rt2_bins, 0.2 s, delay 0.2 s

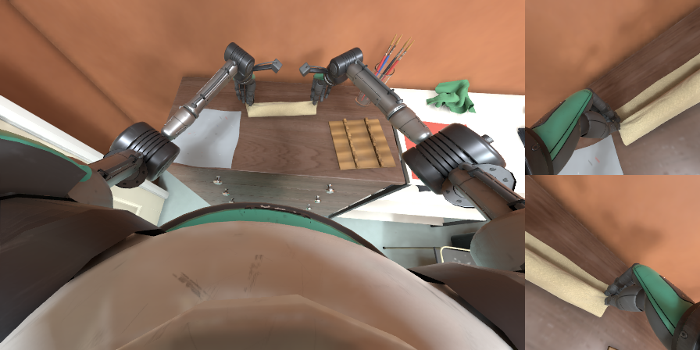R 629 -110 199, -11 -2 -99, 98 17 -11, 0, tips 15 39 126, 23 52 126, 4 51 127, -13 47 122, -28 49 109. L 587 136 197, -18 -3 -98, -97 -16 18, 0, tips 15 -39 126, 22 -50 126, 4 -48 126, -13 -47 121, -28 -49 109. Base. Head 9 66. Camera 72 9 720, 38 6 -92, 15 -99 0

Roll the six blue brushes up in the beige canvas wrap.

0 131 129 126 128 128 128 255 128 128 128 128 128 128 128 128 128 128 128 128 128 128 128 132 128 126 128 130 128 255 128 128 128 128 128 128 128 128 128 128 128 128 128 128 128 128 128 128 128 128
